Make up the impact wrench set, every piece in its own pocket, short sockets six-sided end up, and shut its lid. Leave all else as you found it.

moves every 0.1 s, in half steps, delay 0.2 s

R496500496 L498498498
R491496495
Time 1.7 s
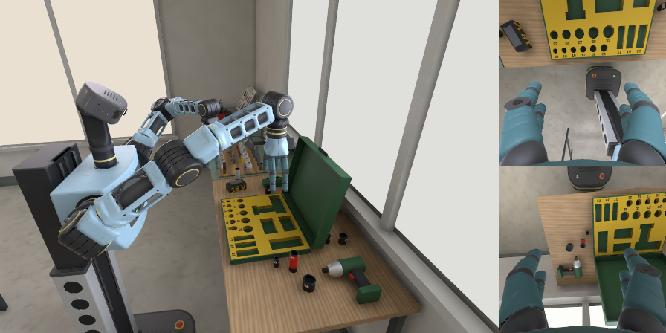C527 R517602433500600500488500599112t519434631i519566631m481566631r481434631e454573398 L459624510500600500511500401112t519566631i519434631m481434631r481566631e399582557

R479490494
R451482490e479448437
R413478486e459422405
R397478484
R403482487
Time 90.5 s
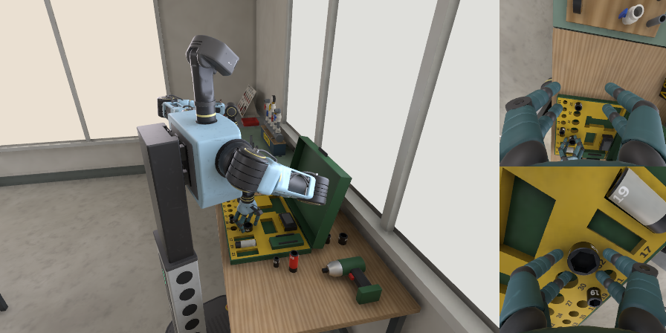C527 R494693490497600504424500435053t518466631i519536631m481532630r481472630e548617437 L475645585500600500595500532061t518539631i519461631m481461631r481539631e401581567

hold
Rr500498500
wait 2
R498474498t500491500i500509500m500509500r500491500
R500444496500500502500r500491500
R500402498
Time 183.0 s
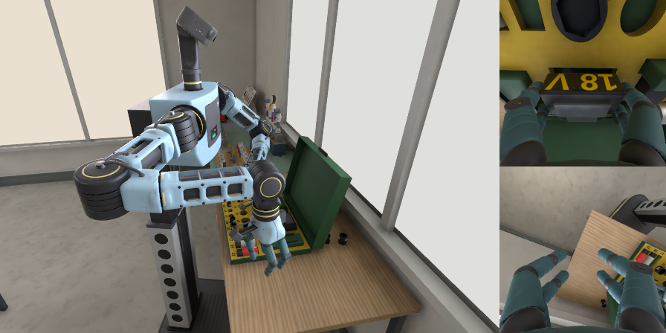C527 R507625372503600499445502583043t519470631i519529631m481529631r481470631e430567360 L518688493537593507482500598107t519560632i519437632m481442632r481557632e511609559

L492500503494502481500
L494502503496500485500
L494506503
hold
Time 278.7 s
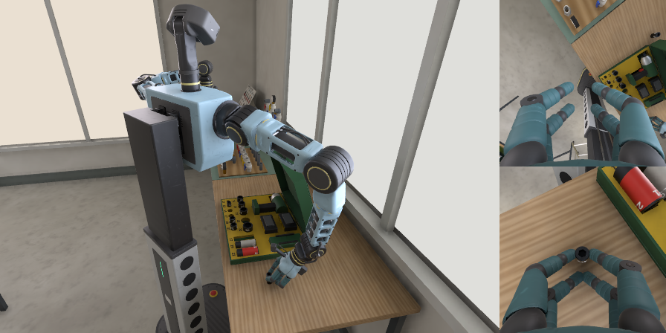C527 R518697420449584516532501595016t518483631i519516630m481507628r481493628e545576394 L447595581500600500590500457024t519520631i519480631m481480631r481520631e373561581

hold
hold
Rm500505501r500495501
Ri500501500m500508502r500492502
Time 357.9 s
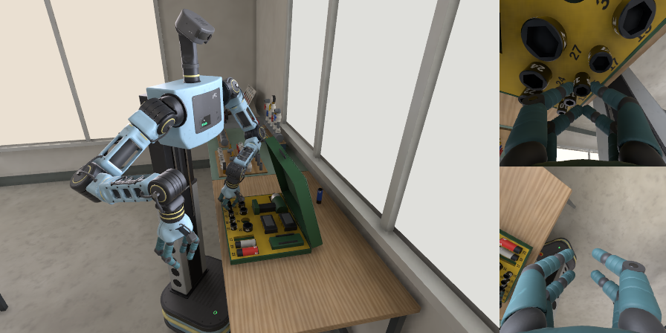C527 R449638388500600500430500429024t518480631i519521631m481520631r481480631e384600423 L470690525480595525423500436019t519516631i519481631m481494628r481506628e505623583

Lt500506499i500495499m500490501r500509501
Lm500489502r500511502
Lt500502500i500501500m500490503r500510503
Li500502500m500493502r500507502
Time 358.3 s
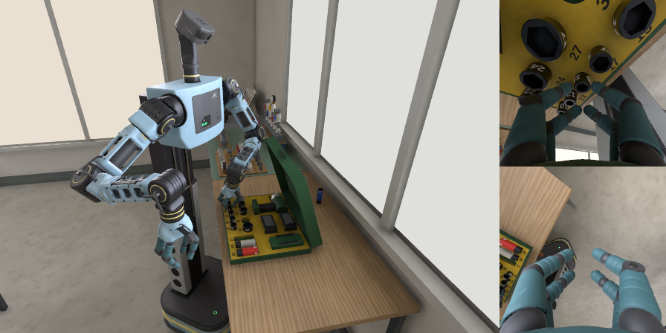C527 R449638388500600500430500429024t518480631i519521631m481520631r481480631e384600423 L470690525480595525423500436029t519521631i519477631m481488628r481513628e505623583

hold
Lm500497501
Lr500502500
hold
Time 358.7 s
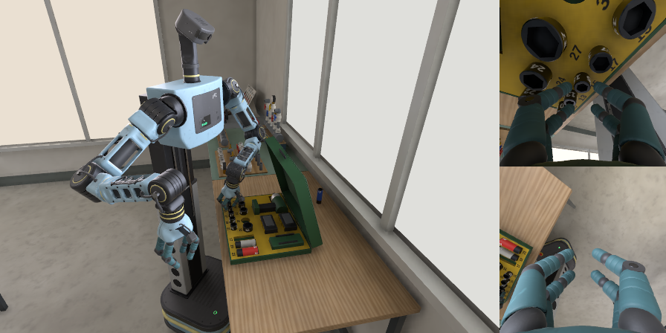C527 R449638388500600500430500429024t518480631i519521631m481520631r481480631e384600423 L470690525480595525423500436029t519522631i519478631m481479631r481522631e505623583

hold
L500476502t500512500i500488500m500487500r500512500
L500454504t500516500i500484500m500483500r500517500e514490502
L501440508498504500500
L502442516498514500500
L508454537492534501500
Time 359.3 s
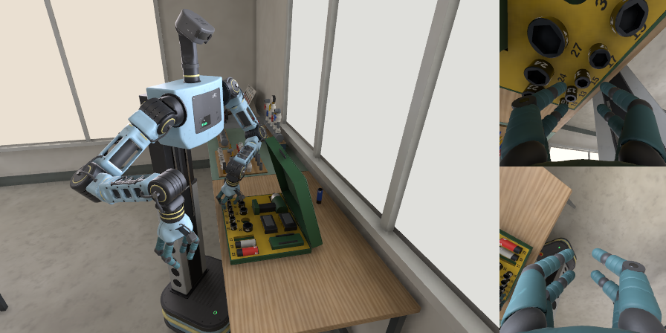C527 R449638388500600500430500429024t518480631i519521631m481520631r481480631e384600423 L470685525480595524423500436055t519536631i519465631m481465631r481535631e507622583

L515466562488554501500i500498500
L523478583484574502500
L525486597484586502500
L528492604486594500500e538438577
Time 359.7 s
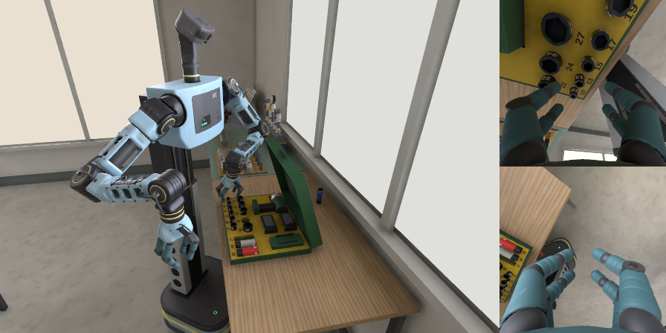C527 R449638388500600500430500429024t518480631i519521631m481520631r481480631e384599423 L472679532485596523411497455060t519538631i519462631m481462631r481539631e511618590

L526496606488598501500e534434576
L528498606490600499500e528430576
L528498606492600499500e517428578
L528500606494598497500e509426580
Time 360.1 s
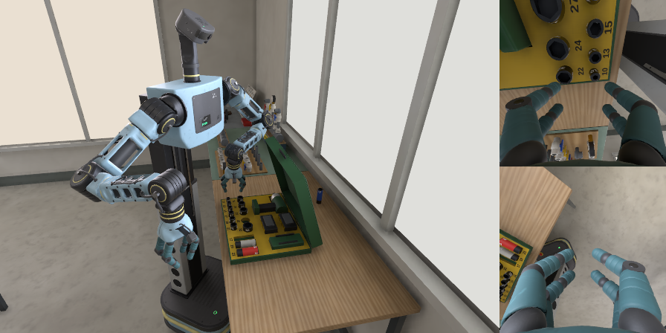C527 R449638388500600500430500429024t518480631i519521631m481520631r481480631e384600423 L477678548496598520400495504061t519538631i519461631m481462631r481539631e516608602

L530500604498598496500
L533502602500598496500
L537502597505600494500
L544502590507600495500e465424581
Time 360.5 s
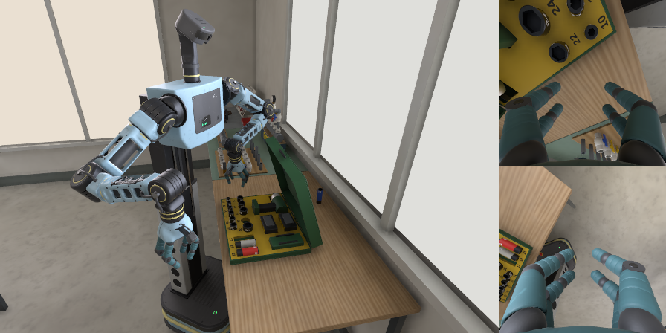C527 R449638388500600500430500429024t518480631i519521631m481520631r481480631e384600423 L482678563508598516416498554061t519538631i519461631m481462631r481539631e517596614

L549502584509600495500e453426577
L557502579513598493500e449426575
L564504574515598494500e449430563
L571504566517598492500
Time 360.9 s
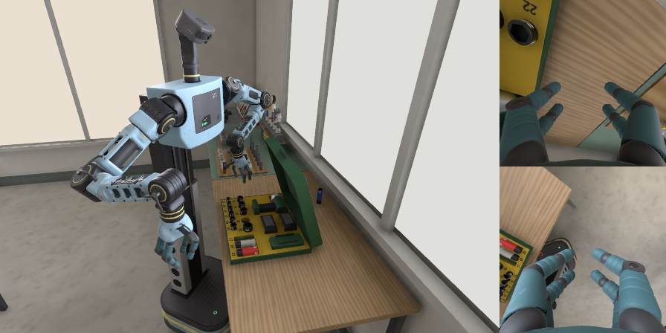C527 R449638388500600500430500429024t518480631i519521631m481520631r481480631e384600423 L490679576518598513454497589061t519538631i519461631m481462631r481539631e511585626

L580504559519598492500
L587502550523598493500
L596502543525598493500
L605502534527598493500
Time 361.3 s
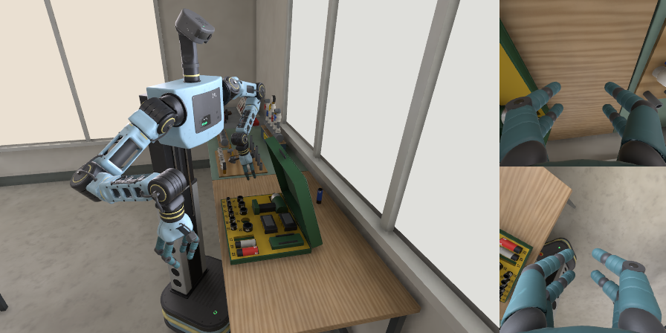C527 R449638388500600500430500429024t518480631i519521631m481520631r481480631e384599423 L502680585527596510503489599061t519538631i519461631m481462631r481539631e505575633

L614504525529596491500
L623504516531596491500
L630504507533594492500
L635502499535594494500
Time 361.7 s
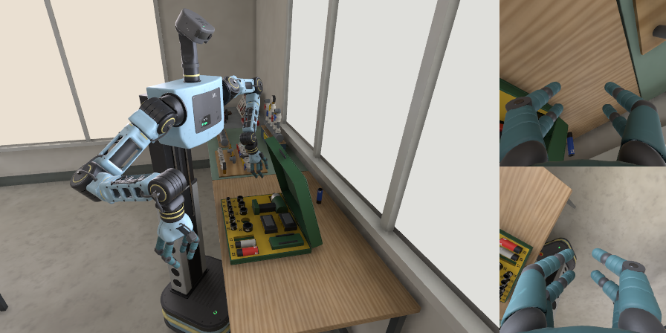C527 R449638388500600500430500429024t518480631i519521631m481520631r481480631e384599423 L518680590535593508550474582061t519538631i519461631m481462631r481539631e503571635

L638502490535592494500
L637500483537592494500
L631500477537592494500
L624498470539592494500
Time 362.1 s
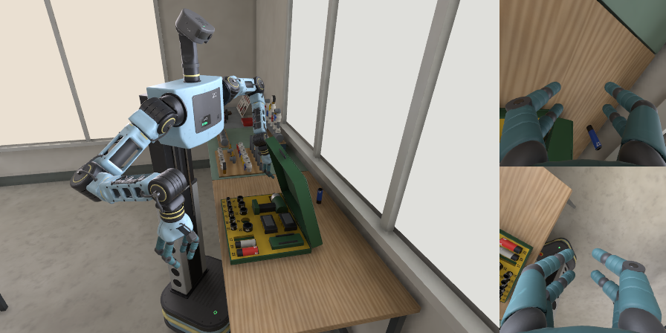C527 R449638388500600500430500429024t518480631i519521631m481520631r481480631e384599423 L539681589541591505581461543061t519538631i519461631m481462631r481539631e506572633

L617496465541592495500
L607494458543592495500e546518463
L598492451543590495500
L587490443543590497500
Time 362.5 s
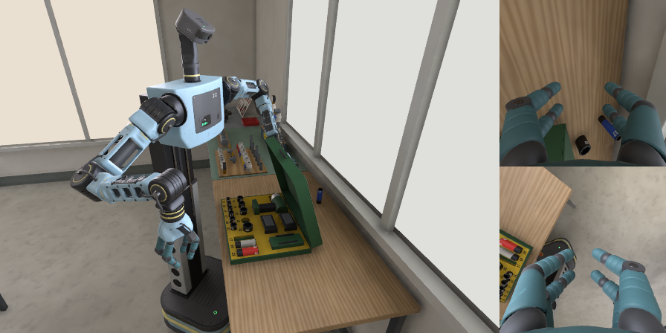C527 R450638388500600500430500429024t518480631i519521631m481520631r481480631e384599423 L558681584545589503589455492061t519538631i519461631m481462631r481539631e511575629

L578488436543590497500
L565486427544590499500
L551484419544590501500
L540482412544590501500
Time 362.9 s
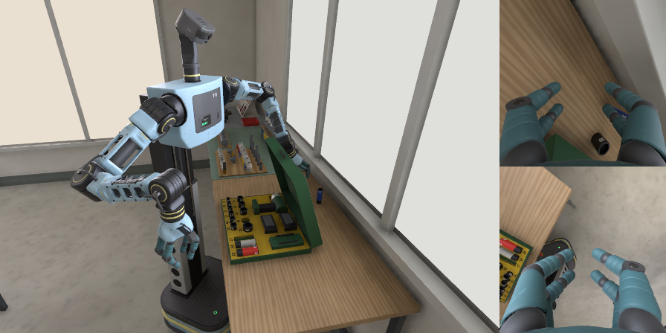C527 R450638388500600500430500429024t518480631i519521631m481520631r481480631e384599423 L571680575547588501573462443061t519538631i519461631m481462631r481539631e519577622

L533480405542592503500e554494436
L527480400542592503500
L525480400540590503500
L522482410538582502500
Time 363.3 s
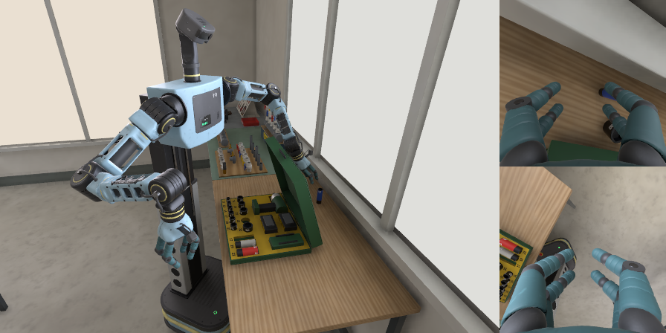C527 R449638388500600500430500429024t518480631i519521631m481520631r481480631e383600423 L577677561546589499537480409061t519538631i519461631m481462631r481539631e527577613

L517488421532570502500e548470419
L512496445522550501500e538472430
L508504467514532500500e526478449
L504506486e513488471
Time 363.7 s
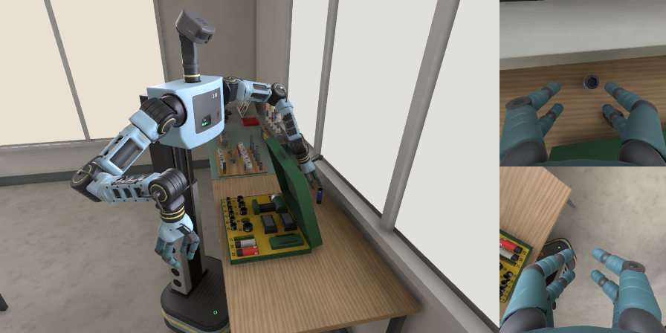C527 R450638388500600500430500429024t518480631i519521631m481520631r481480631e383600423 L580676548544590497499497400061t519538631i519461631m481462631r481539631e534574601

hold
hold
hold
hold
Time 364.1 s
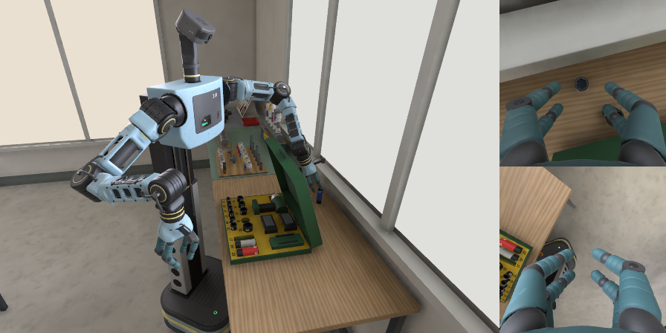C527 R449638388500600500430500429024t518480631i519521631m481520631r481480631e383600423 L581676546544590497492501400061t519538631i519461631m481462631r481539631e535573598

hold
hold
L498500500
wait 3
L500514504t500488500i500512500m500512500r500488500
L501530506498500502500
L503544506t500488500i500512500m500512500r500488500
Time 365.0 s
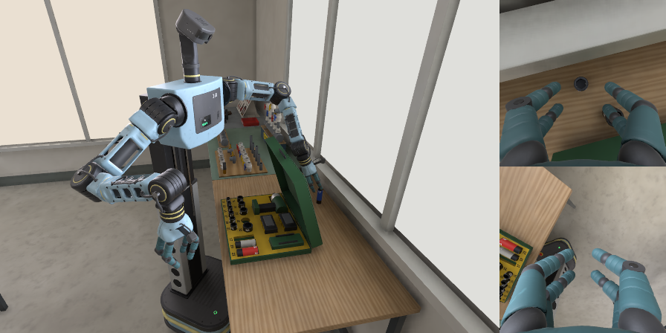C527 R449638388500600500430500429024t518480631i519521631m481520631r481480631e383600423 L581677546544590497492501400060t519538631i519462631m481462631r481539631e536573597

L506552505t500487500i500512500m500512500r500488500
L506546503t500487500i500512500m500512500r500488500
L506538503t500494500i500512500m500512500r500488500
L504524502i500505500m500506500r500495500
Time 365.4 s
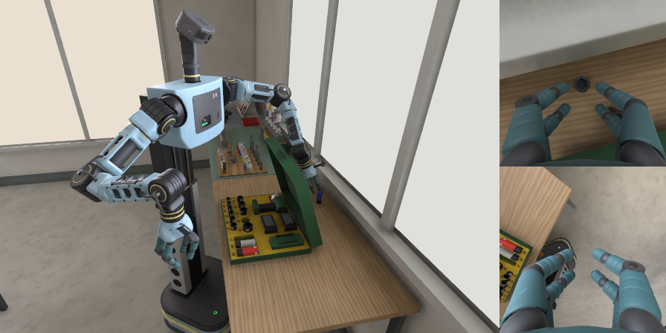C527 R449638388500600500430500429024t518480631i519521631m481520631r481480631e383600423 L581683546543590496492500400028t519521631i519477631m481477631r481524631e536577594

Li500500499m500504499r500495500
Lt500492497i500509497m500507497r500494498
Lt500483493i500522491m500519491r500482492
Lt500477490i500533484m500528485r500473485
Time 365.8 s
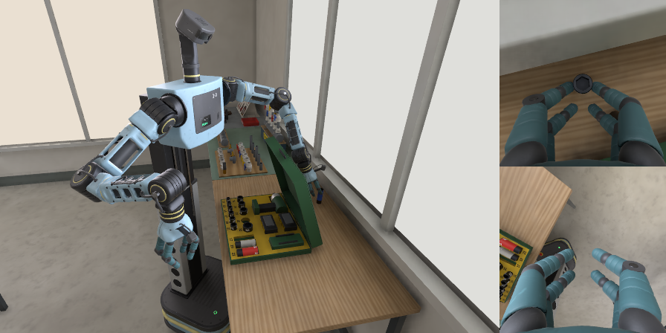C527 R449638388500600500430500429024t518480631i519521631m481520631r481480631e383600423 L582687546543590496492500400022t519519632i519480632m481485631r481515631e536579593

Lt500479491i500532484m500521488r500479488
Lt500481492i500530485m500515491r500484491
Lt500483492i500528486m500513492r500486492
Lt500484493i500527487m500512493r500487493
Lt500484494i500526489m500511494r500488494
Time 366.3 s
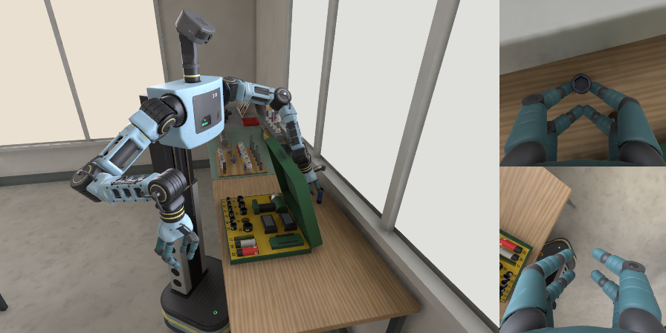C527 R449638388500600500430500429024t518480631i519521631m481520631r481480631e383600423 L582687546543590496492500400019t519516631i519481631m481495627r481506627e536579593

Lt500485494
Lr500489494
Li500525489
hold
Lm500510494
hold
L498496502t500483493i500529486m500514492r500486492
L494476501t500477489i500537479m500522486r500478486
L488454503t500476488i500538478m500523485r500477485
L483440510498494502500i500539477m500523484r500476484
L477438524492484503500
L470444551483464506500
